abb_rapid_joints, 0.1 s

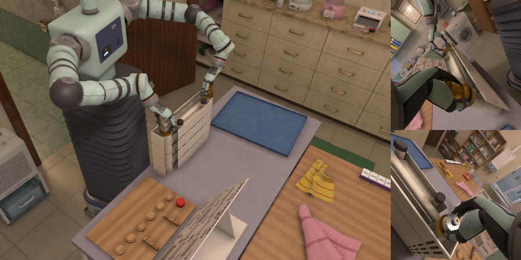R joints 83 73 -93 132 67 -80 119, 415 -208 1103, -1 1 -100, 100 -8 -1, 35, tips 12 16 104, 21 64 105, 5 64 105. L joints 72 45 -68 79 134 -76 -36, 493 83 1103, 0 1 -100, 12 99 1, 35, tips 15 -16 104, 20 -64 106, 5 -64 105. Torso joints 406. Base. Camera 821 -1034 1968, -23 68 -69, 93 36 4
T_ROB_R: MoveAbsJ [82.7,73.0,-93.3,132.1,67.4,-79.9,118.6], vmax, fine, tool0;
T_ROB_R: g_MoveTo 34.7;
T_ROB_R: Set_thumb [11.8,16.4,103.9];
T_ROB_R: Set_index [20.6,63.6,105.4];
T_ROB_R: Set_middle [5.4,63.8,104.9];
T_ROB_L: MoveAbsJ [72.3,44.5,-68.1,78.7,134.4,-75.7,-36.0], vmax, fine, tool0;
T_ROB_L: g_MoveTo 34.8;
T_ROB_L: Set_thumb [14.7,-16.5,104.3];
T_ROB_L: Set_index [20.3,-63.8,105.6];
T_ROB_L: Set_middle [5.3,-63.9,105.0];
Set_torso [405.9];
Set_base [0.0,0.0,0.0];

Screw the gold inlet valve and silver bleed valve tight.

T_ROB_R: MoveAbsJ [87.9,63.2,-96.1,128.9,84.8,-103.9,154.9], vmax, fine, tool0;
T_ROB_R: g_MoveTo 19.8;
T_ROB_R: Set_thumb [12.5,21.4,103.2];
T_ROB_R: Set_index [19.2,60.6,104.8];
T_ROB_R: Set_middle [5.3,60.0,104.0];
T_ROB_L: MoveAbsJ [74.9,35.1,-66.6,62.4,149.2,-101.3,-54.6], vmax, fine, tool0;
T_ROB_L: g_MoveTo 19.8;
T_ROB_L: Set_thumb [13.0,-21.8,103.5];
T_ROB_L: Set_index [19.9,-61.0,105.2];
T_ROB_L: Set_middle [5.1,-61.0,105.1];
Set_base [0.0,0.1,0.0];
